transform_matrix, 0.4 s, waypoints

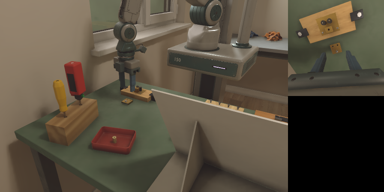R 434 -155 76, -1 0 -100, 12 99 0, 52. Base. Camera 1023 385 426, -71 -55 -45, -61 79 -1
matrix: -0.992 0.125 -0.006 0.434 0.125 0.992 -0.004 -0.155 0.006 -0.005 -1.000 0.076; gripper: 0.052
base: 0.000 0.000 0.000

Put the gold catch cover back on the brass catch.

matrix: -0.998 -0.069 -0.001 0.441 -0.069 0.998 0.001 -0.156 0.001 0.001 -1.000 0.050
